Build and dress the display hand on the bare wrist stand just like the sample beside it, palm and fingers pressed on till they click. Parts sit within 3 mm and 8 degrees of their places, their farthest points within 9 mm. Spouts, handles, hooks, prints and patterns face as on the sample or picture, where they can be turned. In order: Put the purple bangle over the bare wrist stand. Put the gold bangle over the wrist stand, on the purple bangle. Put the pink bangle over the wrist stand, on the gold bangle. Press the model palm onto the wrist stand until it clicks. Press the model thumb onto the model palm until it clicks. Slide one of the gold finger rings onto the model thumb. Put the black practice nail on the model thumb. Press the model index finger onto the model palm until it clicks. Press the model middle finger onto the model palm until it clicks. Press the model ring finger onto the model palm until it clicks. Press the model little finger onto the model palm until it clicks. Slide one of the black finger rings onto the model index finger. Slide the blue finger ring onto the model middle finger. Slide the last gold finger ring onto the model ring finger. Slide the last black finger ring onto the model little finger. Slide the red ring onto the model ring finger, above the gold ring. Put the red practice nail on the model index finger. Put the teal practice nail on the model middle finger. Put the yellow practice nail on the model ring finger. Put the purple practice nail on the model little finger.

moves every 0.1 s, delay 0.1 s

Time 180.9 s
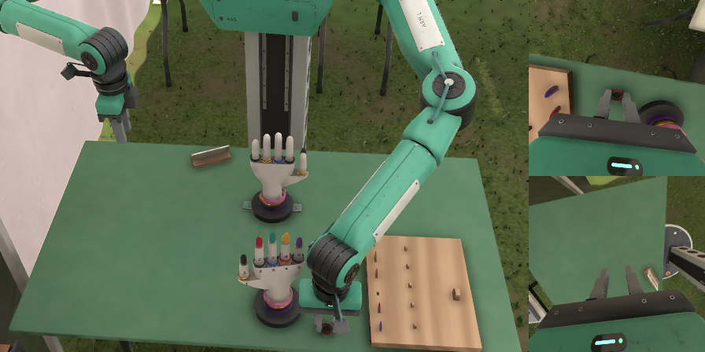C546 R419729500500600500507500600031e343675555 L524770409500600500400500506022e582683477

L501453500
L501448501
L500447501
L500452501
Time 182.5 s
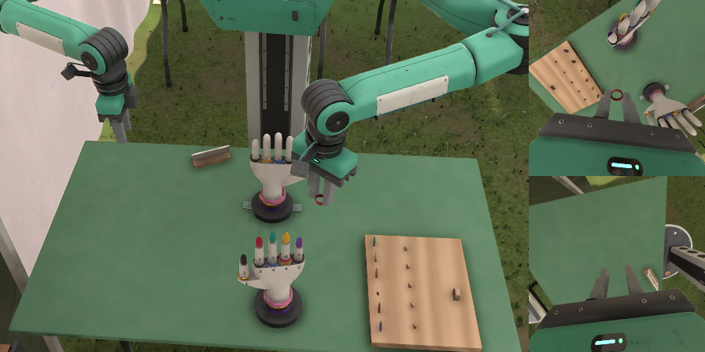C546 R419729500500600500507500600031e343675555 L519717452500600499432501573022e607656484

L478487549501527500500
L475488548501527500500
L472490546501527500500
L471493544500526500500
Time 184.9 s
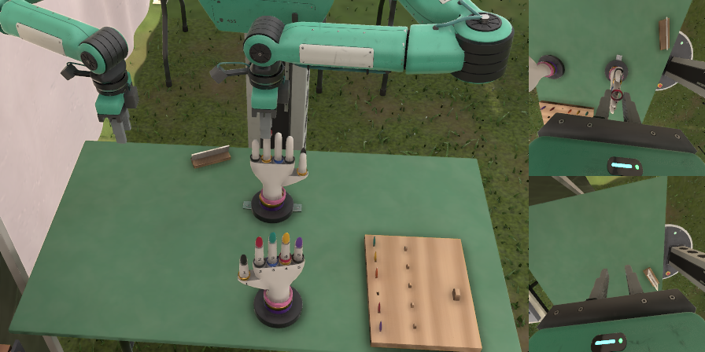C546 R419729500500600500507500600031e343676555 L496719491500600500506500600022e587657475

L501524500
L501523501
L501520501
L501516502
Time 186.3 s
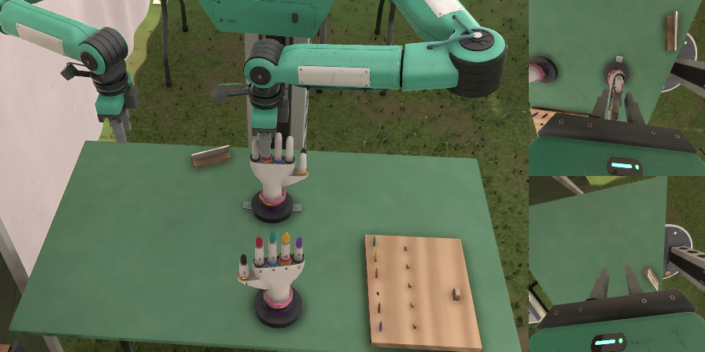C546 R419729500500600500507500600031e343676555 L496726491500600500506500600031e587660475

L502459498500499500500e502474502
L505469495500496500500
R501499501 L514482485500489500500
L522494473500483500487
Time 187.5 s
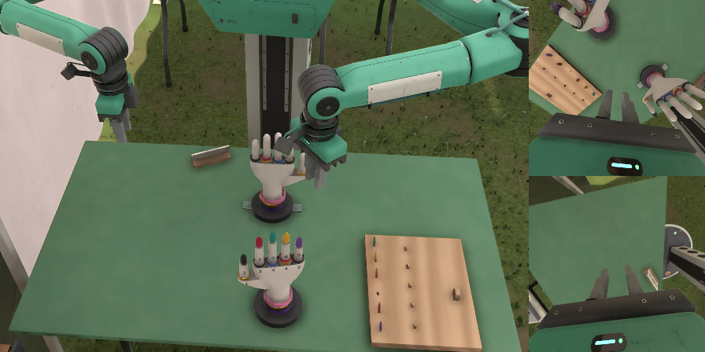C546 R419729500500600500507500600031e343676555 L522724456500600500435500576018e611660485

L530526463499477500500
L530527464499477500500
L530528464499476500500
L529529465500477500500
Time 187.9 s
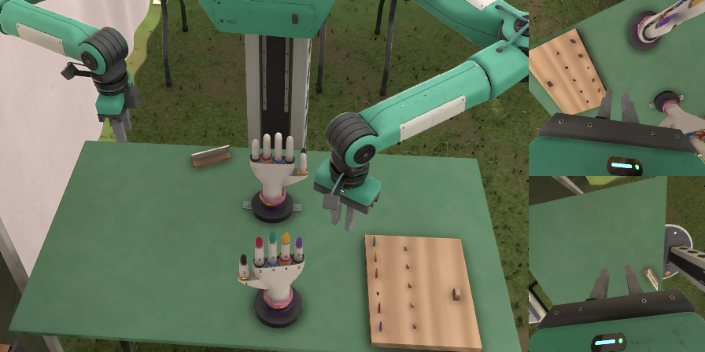C546 R419729500500600500507500600031e343676555 L535736438500600500412500548018e613666487

L528530466499478500500
L527530467499479500500
L523530472499481500500
L517527478499485500500
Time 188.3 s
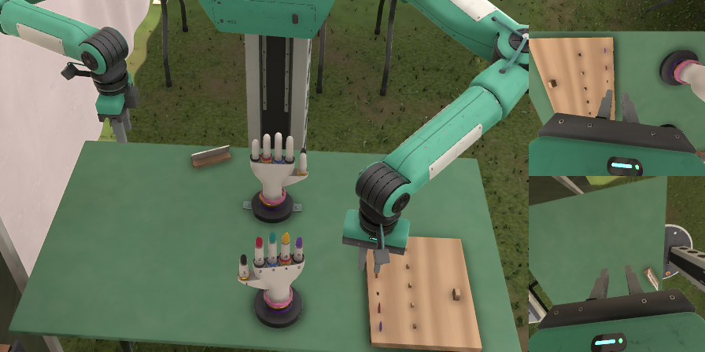C546 R419729500500600500507500600031e343676555 L547750423499600500401499516018e611673486

L510522488499492499500
L504517496499497499500
L500510500
L500504500
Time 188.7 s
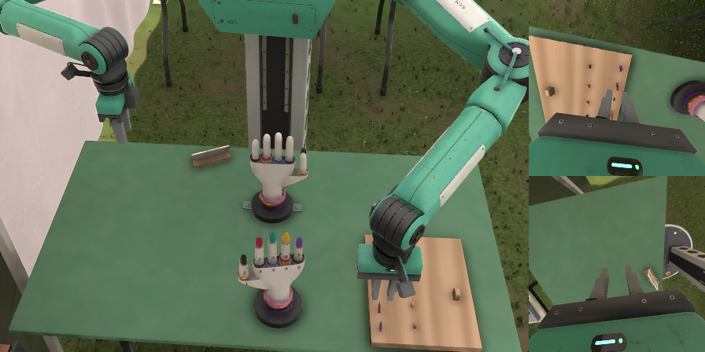C546 R419729500500600500507500600031e343676555 L550759418500600500400500505018e609677486

L500501500
hold
hold
hold
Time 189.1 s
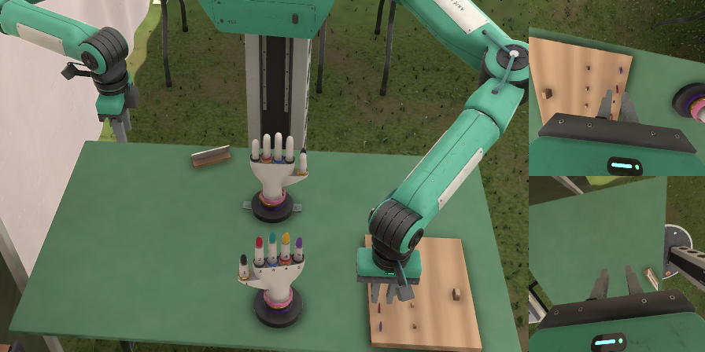C546 R419729500500600500507500600031e343676555 L550760418500600500400500505018e608677486

hold
hold
L500498502
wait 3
L499505501
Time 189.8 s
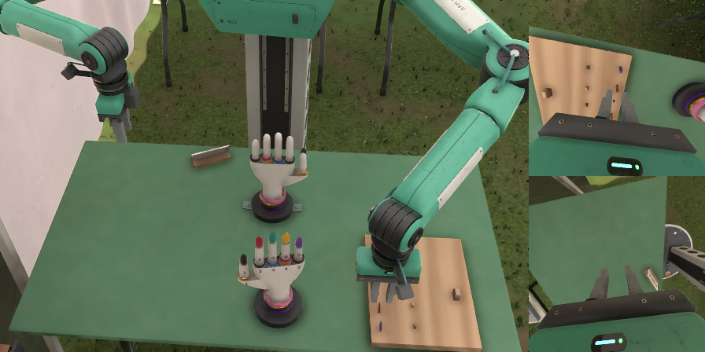C546 R419729500500600500507500600031e343676555 L550760418500600500400500505018e609677486

L499510501
L500511501
L500509501
L500505502
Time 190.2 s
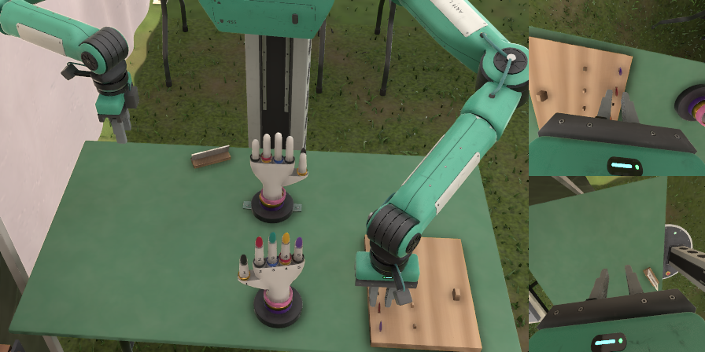C546 R419729500500600500507500600031e343676555 L550764418500600500400500505018e607679485

hold
hold
L501499500500499500482
hold
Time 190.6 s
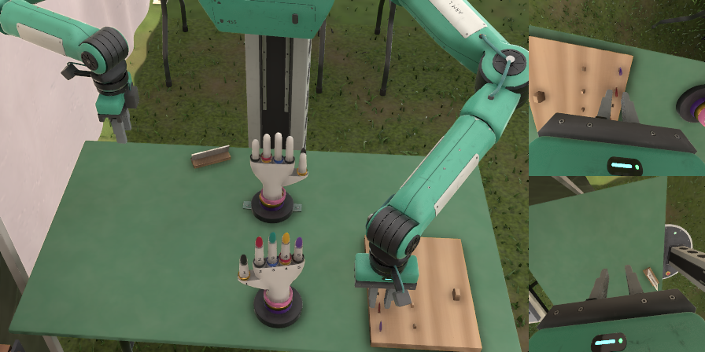C546 R419729500500600500507500600031e343676555 L550765418500600500400500505013e607679485

L500499501
hold
hold
hold
L500493501
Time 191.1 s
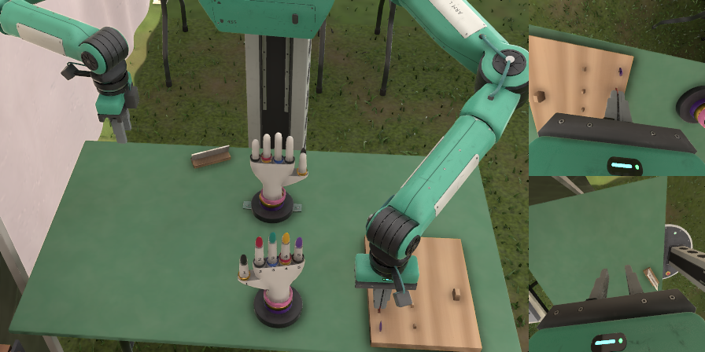C546 R419729500500600500507500600031e343676555 L550765418500600500400500504001e607679485

L500486501
L499480503500502501500e502489499
L496475508501504501500
L491468516501509500500
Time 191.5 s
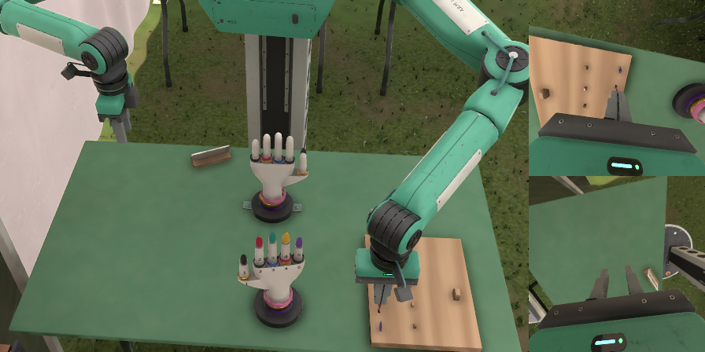C546 R419729500500600500507500600031e343676555 L550759419500600500400500506001e609675486

L485463525501515500500
L482462531501520500500
L479464535501522500500
L478466537501523500500
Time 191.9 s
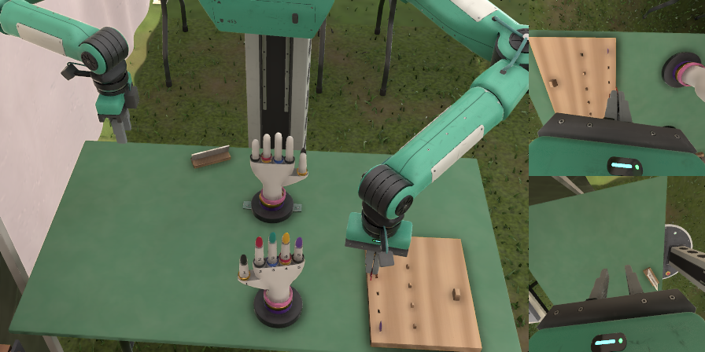C546 R419729500500600500507500600031e343676555 L543743430500600501405500530001e614668488

L477468538501524501500
L476469539501524501500
L476470540502524501500
L476471540502525501500e496486496
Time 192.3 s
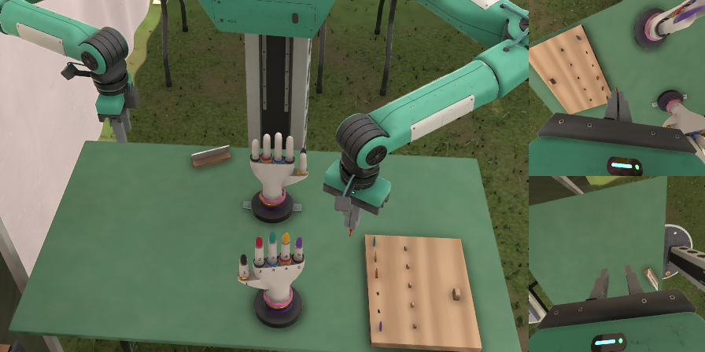C546 R419729500500600500507500600031e343676555 L534730447500600501421499562001e616662489

L476473541502525500500
L475473541501525501500
L475474542501526501500
L475474542502526501500
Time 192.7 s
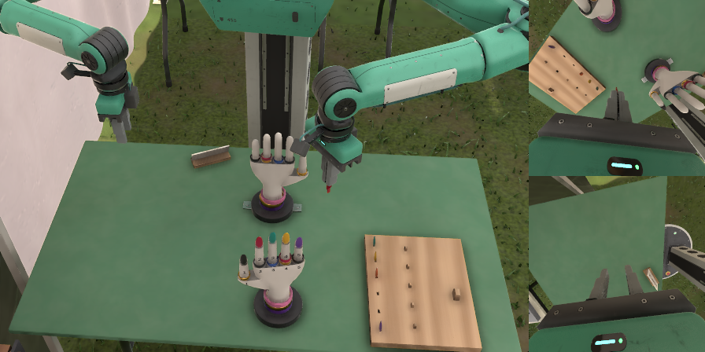C546 R419729500500600500507500600031e343675555 L523718464500600502450498587001e613657487

L475476542502526501500
L475479541501525501500
L477483539501523501500e481489490
L481489532501519501500
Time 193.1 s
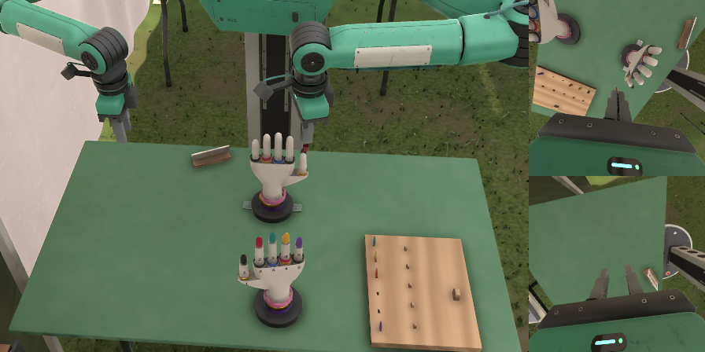C546 R419729500500600500507500600031e343676555 L513709482500600504487497599001e605652482

L486497524501515501500
L493505515501509501500
L498510507
L500508502501501500500
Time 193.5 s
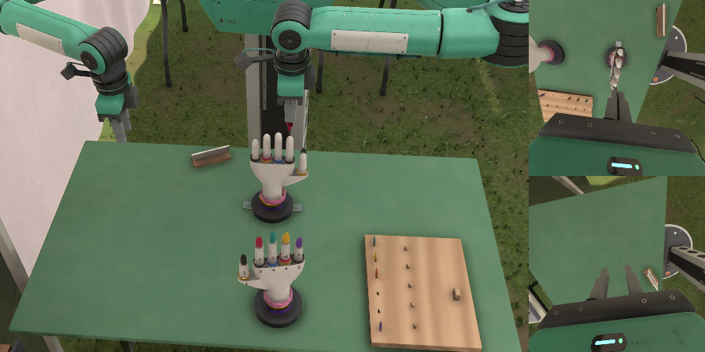C546 R419729500500600500507500600031e343676555 L508709491500600504506496600001e600653480

L501505501
hold
hold
hold
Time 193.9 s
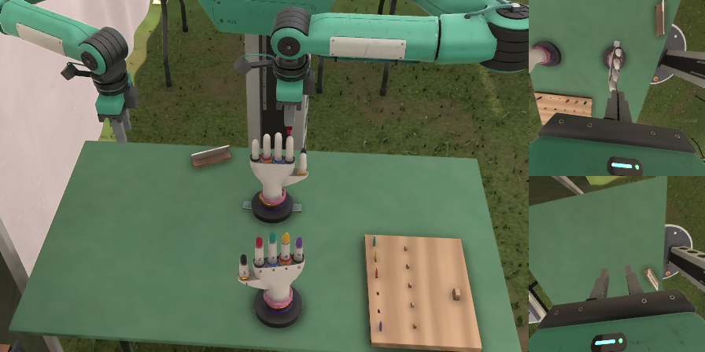C546 R419729500500600500507500600031e343676555 L508711491501600505506495600001e600654480

hold
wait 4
L501501501500500501500
L502504502
L502507502
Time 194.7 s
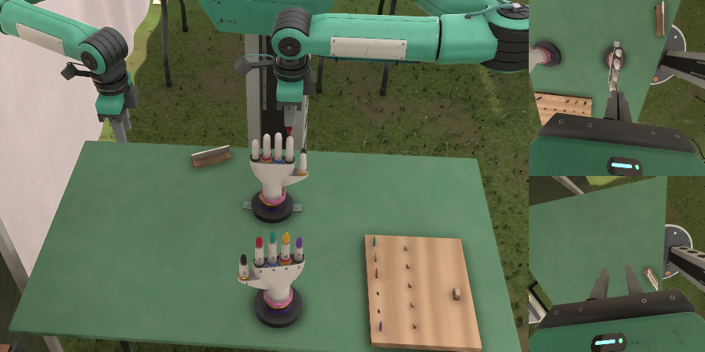C546 R419729500500600500507500600031e343676555 L508712491500600505506495600001e601654481

L501509501
L501508500
L501505500
L501503500
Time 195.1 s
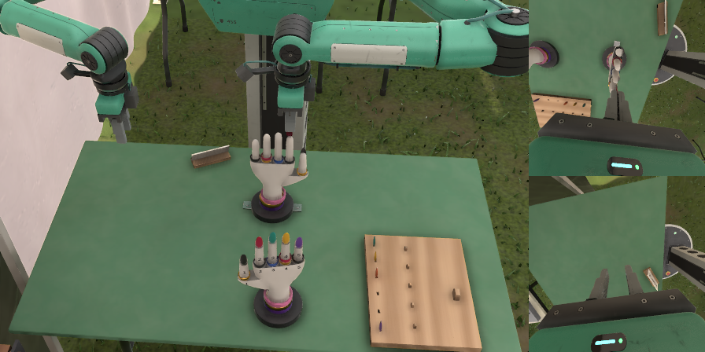C546 R419729500500600500507500600031e343676555 L508715491500600505506495600001e601656480

L502502501
L502501501
L502501501
L501501501
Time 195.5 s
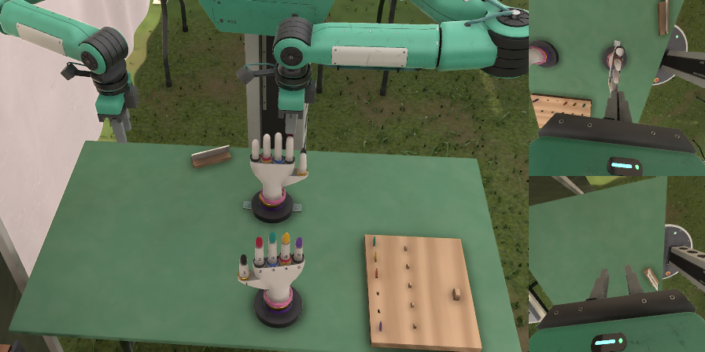C546 R419729500500600500507500600031e343676555 L509716491500600505506495600001e601657481

L501501501
L501501501
hold
hold
L500504501
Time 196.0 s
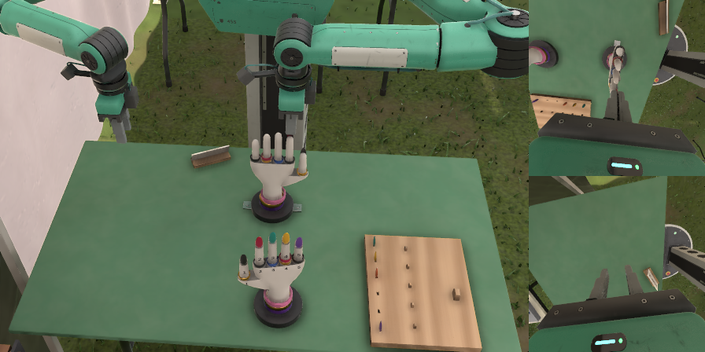C546 R419729500500600500507500600031e343676555 L509716491500600505506495600001e601657481

L500508501
L500509500
L500510500
L500508501
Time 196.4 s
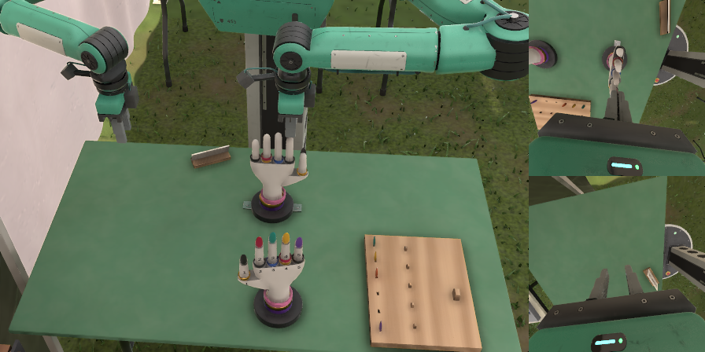C546 R419729500500600500507500600031e343676555 L509718491500600505506495600001e601658480

hold
hold
L501504501
L501500501500500501512
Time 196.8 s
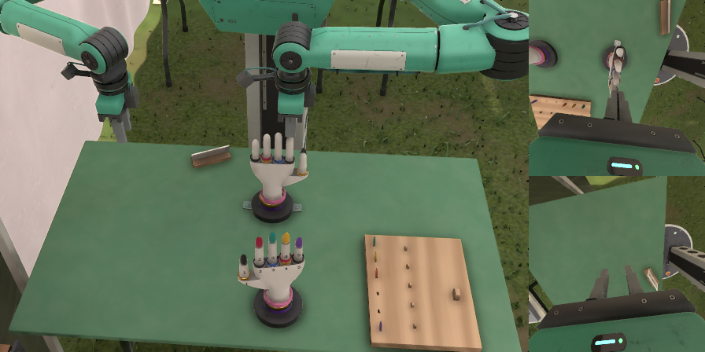C546 R419729500500600500507500600031e343676555 L509718491500600505506495600001e601658480

L500499501
hold
hold
L501497501
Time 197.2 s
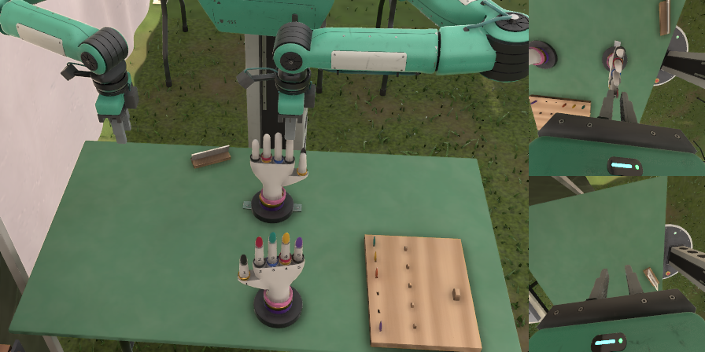C546 R419729500500600500507500600031e343676555 L508718491499600505506495600013e601658480

L501491500
L502484500500499500500
L507483497500494499500
L513487492499487499505
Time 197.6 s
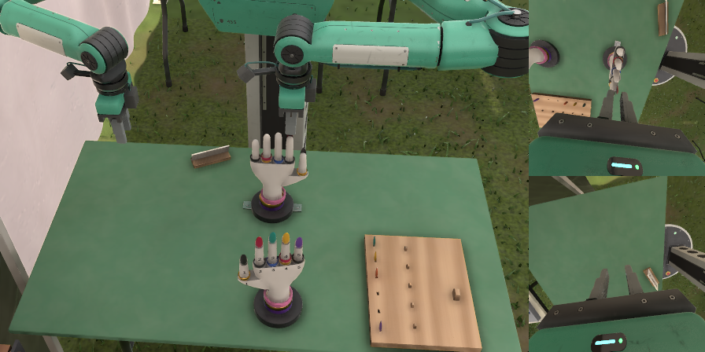C546 R419729500500600500507500600031e343676555 L510713490500600505503495600013e603656481

L522495485499478499500e520495511
L529503481499472499500e525497515
L532511479499468499500
L533516479499467499500
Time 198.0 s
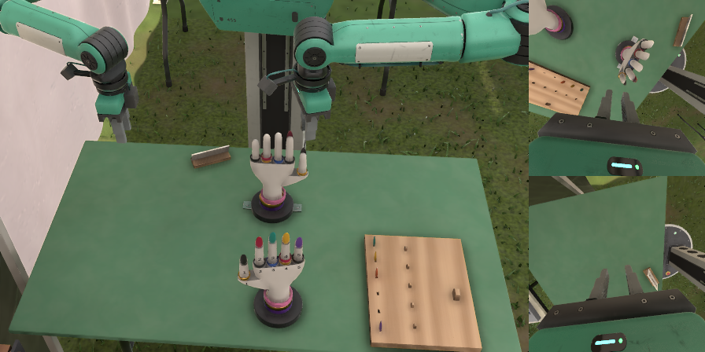C546 R419729500500600500507500600031e343676555 L520714482499600504464496593018e613655487

L533520478499467499500
L533526478499467498500
L533530478499467498500
L532533479498468499500
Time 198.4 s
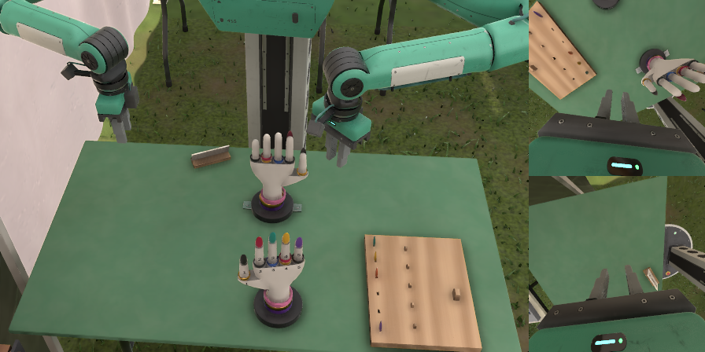C546 R419729500500600500507500600031e343676555 L534725472500600503423498564018e624661495

L531536480498469499500e514512513
L529538481498471499500
L525540483499474500500
L522541486499477500500
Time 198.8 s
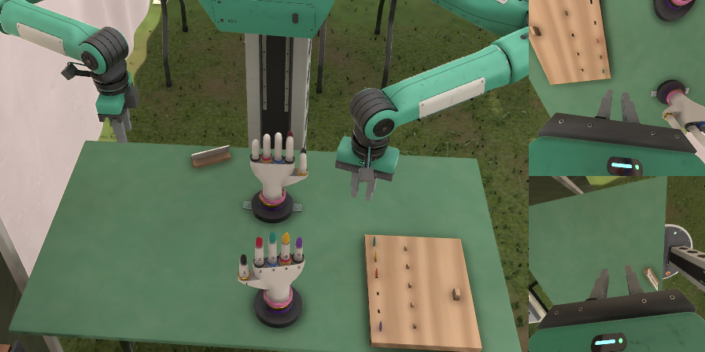C546 R419729500500600500507500600031e343676555 L546742463499600501403499524018e629667500

L518539489499483499500
L512534493499489499500
L506525497499494500500
L502517500
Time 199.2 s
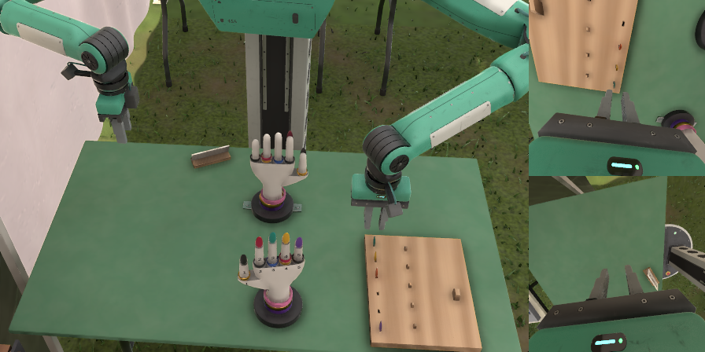C546 R419729500500600500507500600031e343676555 L552757459500600501400500505018e630673501

L500510500499499500500
L500504501
hold
hold
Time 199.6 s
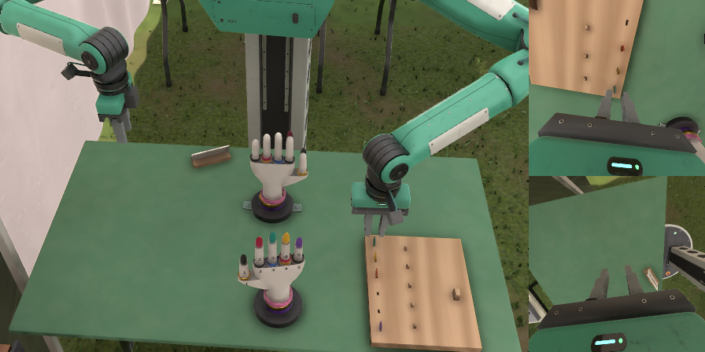C546 R419729500500600500507500600031e343676555 L552760459500600500400500504018e629674501

hold
L501505501e498500498
L502510502e498501498
L502511502
L501509501
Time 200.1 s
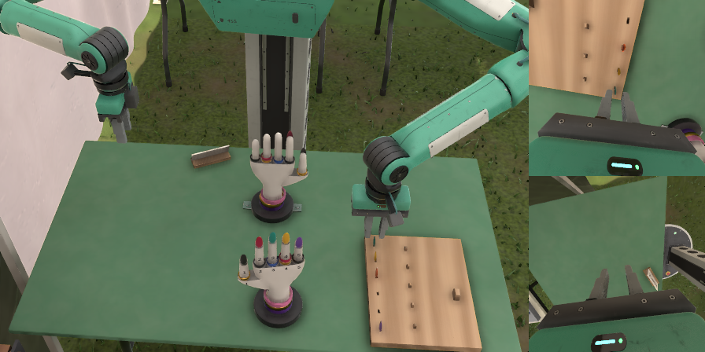C546 R419729500500600500507500600031e343676555 L552763459500600500400500504018e629675501

L501505501
hold
hold
L500499501500500500482
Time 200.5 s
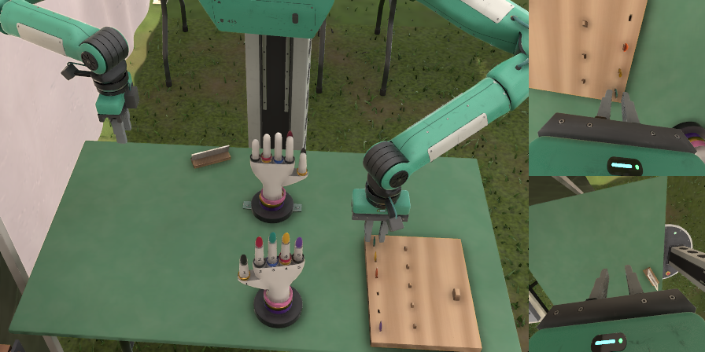C546 R419729500500600500507500600031e343676555 L553765459500600500400500504018e629676501

hold
hold
hold
hold
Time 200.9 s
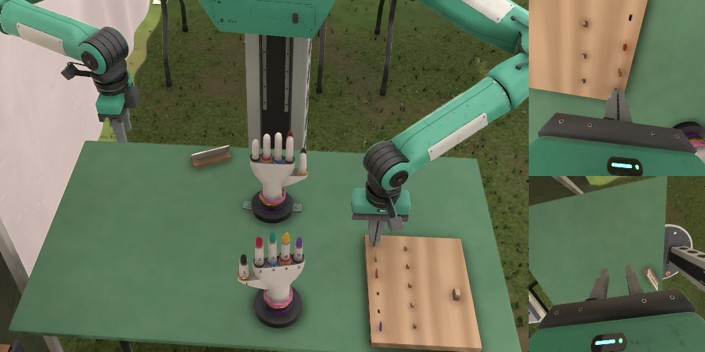C546 R419729500500600500507500600031e343676555 L553765459500600500400500504001e629676501

hold
L500493501
L499486501
L497480502500503500500
L494475504500506500500
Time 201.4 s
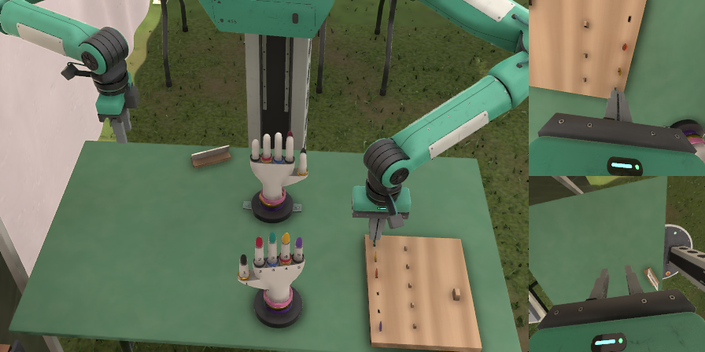C546 R419729500500600500507500600031e343676555 L552761459500600500400500505001e629674501

L487466508500511501500
L481459512501516501500
L477456515501520501500e492483491
L474455516501523501500e490482489
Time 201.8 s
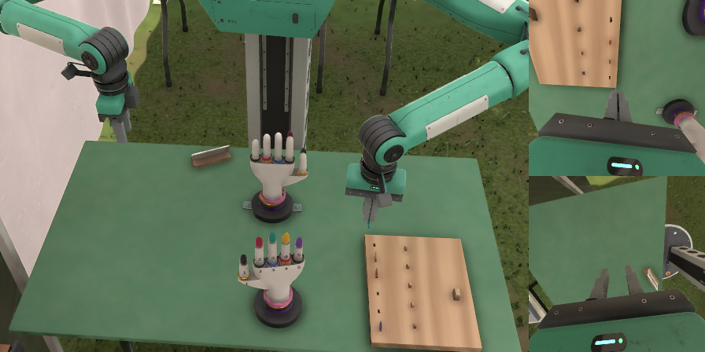C546 R419729500500600500507500600031e343676555 L546746463499600501403499524001e629668500

L473456517501524501500e489482488
L472458518501525501500
L470458519500526501500
L469459520500527501500
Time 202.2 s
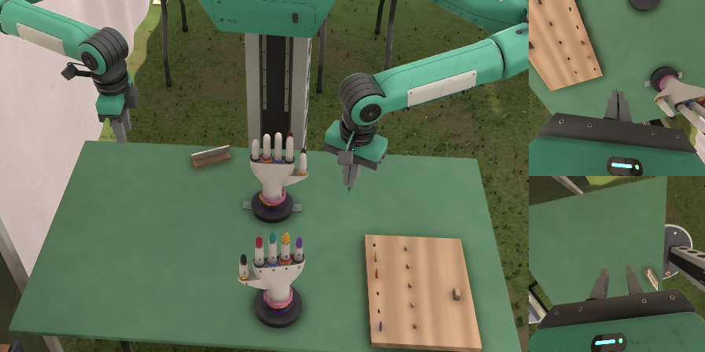C546 R419729500500600500507500600031e343676555 L535727471498600502419498558001e623660494

L468461521501528502500
L466463521501529502500
L464466522501531502500
L464470523501532502500e468484481
